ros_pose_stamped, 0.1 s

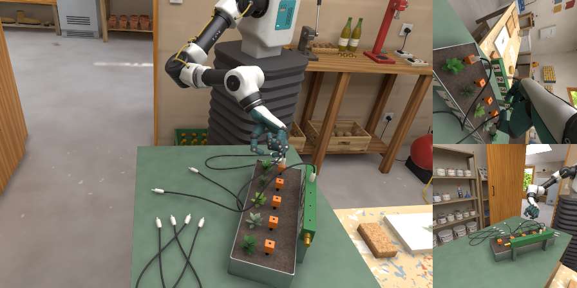R 507 -431 179, 45 -41 -79, 64 76 -3, 10, tips 17 29 107, 18 65 108, 7 43 74, -10 41 66, -21 39 60. Base. Camera 1024 -1020 701, -66 52 -54, 57 82 9
pose: {position: {x: 0.5071, y: -0.4306, z: 0.1794}, orientation: {x: 0.320, y: 0.892, z: -0.124, w: 0.296}}
gripper: {position: 0.0103}
thumb: {thumb_x: 0.0174, thumb_y: 0.0288, thumb_z: 0.1065}
index: {index_x: 0.0176, index_y: 0.0650, index_z: 0.1077}
middle: {middle_x: 0.0067, middle_y: 0.0431, middle_z: 0.0740}
ring: {ring_x: -0.0098, ring_y: 0.0406, ring_z: 0.0660}
little: {little_x: -0.0214, little_y: 0.0386, little_z: 0.0599}
base: {forward: 0.0000, left: 0.0000, turn_left: 0.000}

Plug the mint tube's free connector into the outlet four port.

pose: {position: {x: 0.4802, y: -0.4475, z: 0.1714}, orientation: {x: 0.434, y: 0.852, z: -0.162, w: 0.244}}
gripper: {position: 0.0107}
thumb: {thumb_x: 0.0175, thumb_y: 0.0287, thumb_z: 0.1066}
index: {index_x: 0.0176, index_y: 0.0649, index_z: 0.1076}
middle: {middle_x: 0.0066, middle_y: 0.0437, middle_z: 0.0735}
ring: {ring_x: -0.0098, ring_y: 0.0407, ring_z: 0.0656}
little: {little_x: -0.0212, little_y: 0.0386, little_z: 0.0600}
base: {forward: 0.0001, left: 0.0000, turn_left: 0.000}
